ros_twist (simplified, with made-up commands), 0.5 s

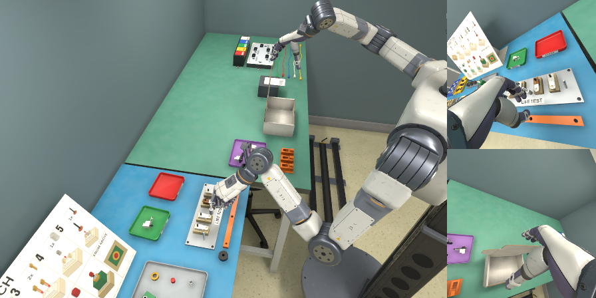R 599 -126 374, 0 0 -100, 100 0 0, 96, tips 15 -12 123, 21 106 124, 4 106 125, -13 107 122, -28 104 102. L 478 373 74, 0 -2 -100, -58 -82 1, 24, tips 15 -28 124, 23 -67 125, 6 -67 125, -10 -40 66, -21 -40 59. Camera 81 846 886, 48 -56 -67, -76 -66 0

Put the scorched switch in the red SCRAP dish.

right_twist: {linear: {x: 0.000, y: 0.000, z: 0.000}, angular: {x: 0.00, y: 0.00, z: 0.00}}
right_gripper: {position: 0.096}
right_thumb: {thumb_x: 0.000, thumb_y: 0.000, thumb_z: 0.000}
right_index: {index_x: 0.000, index_y: 0.000, index_z: 0.000}
right_middle: {middle_x: 0.000, middle_y: 0.000, middle_z: 0.000}
right_ring: {ring_x: 0.000, ring_y: 0.000, ring_z: 0.000}
right_little: {little_x: 0.000, little_y: 0.000, little_z: 0.000}
left_twist: {linear: {x: 0.096, y: 0.025, z: 0.015}, angular: {x: 0.02, y: 0.00, z: 1.39}}
left_gripper: {position: 0.027}
left_thumb: {thumb_x: 0.000, thumb_y: 0.000, thumb_z: 0.000}
left_index: {index_x: 0.000, index_y: 0.000, index_z: 0.000}
left_middle: {middle_x: 0.000, middle_y: 0.000, middle_z: 0.000}
left_ring: {ring_x: 0.000, ring_y: 0.000, ring_z: 0.000}
left_little: {little_x: 0.000, little_y: 0.000, little_z: 0.000}
